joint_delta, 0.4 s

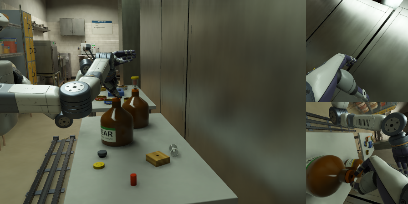R joints 86 13 -69 88 86 -62 -48, 564 127 243, 52 18 -84, -34 94 -1, 11, tips 15 27 124, 15 61 126, 6 43 74, -10 40 66, -22 39 59. L joints 40 19 -6 120 3 -56 91, 643 227 421, 83 -56 0, -52 -77 -36, 96, tips 15 12 123, 21 -106 124, 4 -106 125, -13 -107 122, -28 -104 102. Torso joints 565. Camera 462 -1131 479, 22 95 -21, 97 -22 0

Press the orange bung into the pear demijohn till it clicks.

R498502500501499501498490t500508500i502490499m500500500r500500500l500500500
